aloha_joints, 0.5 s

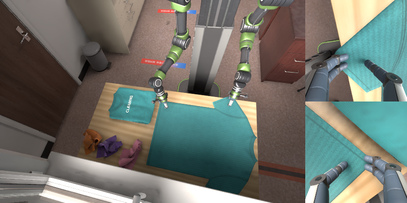R joints 23 -13 94 39 -70 102, 393 -286 801, -1 0 -100, -71 -70 0, 38, tips 0 -28 145, 12 27 146, -12 27 146. L joints -1 -34 108 14 -35 158, 293 204 801, 1 0 -100, 97 -23 0, 38, tips 0 28 146, 12 -27 147, -12 -27 147. Torso joints 745. Base. Camera 950 -108 2022, -41 -19 -89, -21 97 -11
[-0.009, -0.588, 1.882, 0.247, -0.616, 2.763, 0.30, 0.000, 0.028, 0.146, 0.012, -0.027, 0.147, -0.012, -0.027, 0.147, 0.410, -0.221, 1.644, 0.688, -1.217, 1.774, 0.30, 0.000, -0.028, 0.145, 0.012, 0.027, 0.146, -0.012, 0.027, 0.146, 0.745, 0.000, 0.000, 0.000]

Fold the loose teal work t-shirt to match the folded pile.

[-0.009, -0.581, 1.860, 0.252, -0.604, 2.758, 0.30, 0.000, 0.029, 0.145, 0.012, -0.027, 0.147, -0.012, -0.027, 0.147, 0.408, -0.218, 1.622, 0.693, -1.202, 1.762, 0.30, 0.000, -0.028, 0.145, 0.012, 0.026, 0.146, -0.012, 0.026, 0.146, 0.745, 0.000, 0.000, 0.000]
